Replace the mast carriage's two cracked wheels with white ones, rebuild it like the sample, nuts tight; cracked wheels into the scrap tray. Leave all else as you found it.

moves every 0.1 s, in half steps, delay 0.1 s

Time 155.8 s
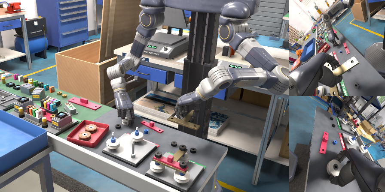C525 R485682567500600500542500409049t515513624i524578626m506576626r490540566l478539560e486642664 L548649516500600500585500447022t515472624i524435625m506435625r490457556l478458551e637610530

Rt500508499i500497499m500498499r500500499l501500499
Rt501516498i499493499m500495498r500500497l501500497
Rt502521497i499490499m500492498
R501498502r500500497
R501482502i499489499m500490498r500500497l501501497
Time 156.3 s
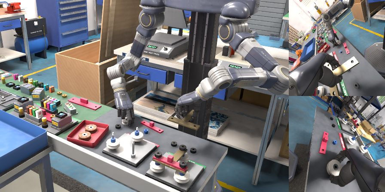C525 R485682567500600500542500409046t515516624i524578625m506576625r490540564l479539557e486642664 L548649516500600500585500447022t515472624i524435625m506435625r490457556l478458551e637610530

R501460502
R501440497i499489498r500500497
R503430489r500500497l500500498
R504430476500502500500
R505438464t501520497r500501497l500500498
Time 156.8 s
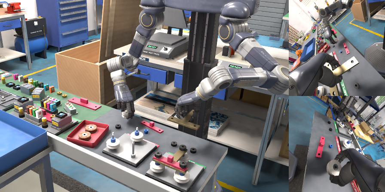C525 R485668565500600500542500409046t515515624i524577625m506575625r490540560l479540554e480641658 L548649517500600500585500447022t515472624i524435625m506435625r490457556l478458551e637610530

R508450445500504500500
R510462430500506500500
R514474413498506501500r500501499l500501499
R515482401498508501500
R517486392498510501500
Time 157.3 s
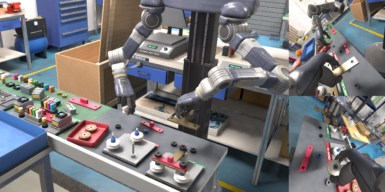C525 R488657543500600501536501407046t515515625i524577625m506575625r490541557l478541552e466635636 L548649516500600500585500447022t515472624i524435625m506435625r490457556l478458551e637610530

R517486388497510499500r499501499l500501499
R517488388497510499500e483454397
R516488391498510501500
R515488396498510501500
R514492402498508501500
